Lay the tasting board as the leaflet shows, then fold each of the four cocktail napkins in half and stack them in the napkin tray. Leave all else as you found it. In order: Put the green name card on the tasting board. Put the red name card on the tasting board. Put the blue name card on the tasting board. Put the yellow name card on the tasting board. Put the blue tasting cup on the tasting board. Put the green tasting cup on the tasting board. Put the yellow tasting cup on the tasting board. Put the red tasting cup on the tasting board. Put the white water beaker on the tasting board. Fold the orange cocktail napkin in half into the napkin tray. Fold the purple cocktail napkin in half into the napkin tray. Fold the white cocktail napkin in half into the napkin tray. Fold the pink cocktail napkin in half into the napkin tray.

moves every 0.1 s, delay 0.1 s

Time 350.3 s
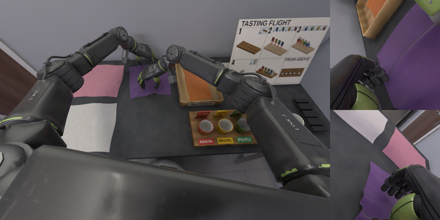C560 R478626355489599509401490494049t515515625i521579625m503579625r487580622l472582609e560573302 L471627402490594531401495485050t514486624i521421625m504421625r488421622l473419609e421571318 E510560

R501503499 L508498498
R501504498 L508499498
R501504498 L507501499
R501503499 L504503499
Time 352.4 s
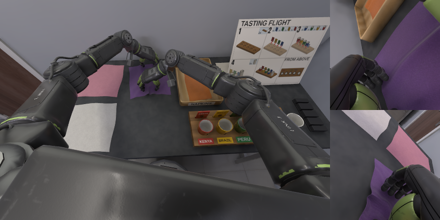C560 R477630355490599509401490494052t514512625i521579625m503579625r487580622l472582609e557575302 L474630402492595531401496485050t514486624i521420625m504421625r488421622l473419609e423573319 E510560

R497502499t501505500 L496500499
R498502498 Li501503500
Rt501508499
Rt501509499 Li501504500
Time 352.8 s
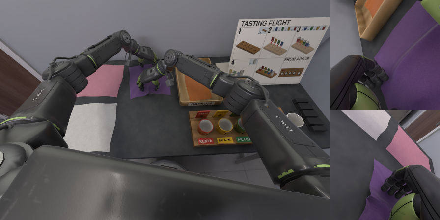C560 R476630356490599509401491495054t515510625i521579625m503579625r487580622l472582609e556575302 L472630402492595531401496485050t514486624i521420625m504421625r488421622l473419609e422573319 E510560

Rt501510499
hold
Rt501509500 Li500504500
R498502498t501509500 L499500498
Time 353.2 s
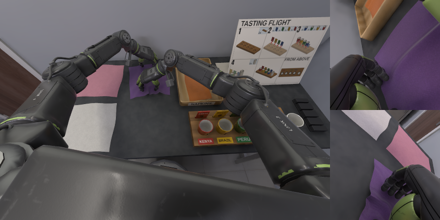C560 R476630355490599509401491494051t515513624i521579625m503579625r487580622l472582609e556575302 L472630402492595531401496485050t514486624i521421626m504421625r488421622l473419609e422573319 E510560

R497502498t501509500 L498500498
R496502497 L497500498
R495502497t501510500 L496500499
R495502497 L496500499
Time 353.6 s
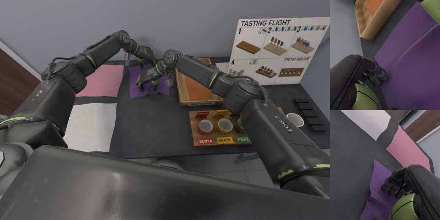C560 R475630355490599509401491494050t514514624i521579625m503579625r487580622l472582609e556575302 L471630402492595531401496485049t514486624i521422626m504421625r488421622l473419609e421573318 E510560

hold
R498502498t502508499
hold
Rt503508499
